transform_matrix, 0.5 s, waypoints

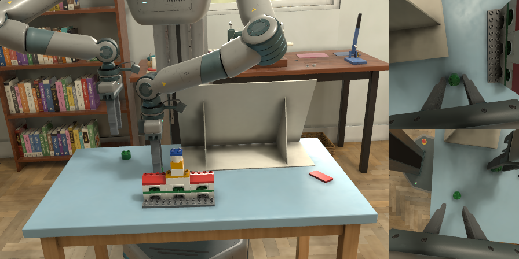R 317 -148 108, 0 0 -100, 99 14 0, 46. L 430 18 22, 0 0 -100, 98 20 0, 46. Base. Camera 1476 335 557, -92 -17 -36, -17 98 -5
right matrix: -0.140 0.990 0.001 0.317 0.990 0.140 0.000 -0.148 0.000 0.001 -1.000 0.108; gripper: 0.046
left matrix: -0.201 0.980 0.003 0.430 0.980 0.201 0.002 0.018 0.001 0.004 -1.000 0.022; gripper: 0.046
base: 0.000 0.000 0.000

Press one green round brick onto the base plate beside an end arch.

right matrix: -0.141 0.990 0.001 0.317 0.990 0.141 0.001 -0.148 0.001 0.001 -1.000 0.108
left matrix: -0.175 0.985 0.002 0.432 0.985 0.175 0.002 0.018 0.002 0.002 -1.000 0.030; gripper: 0.000
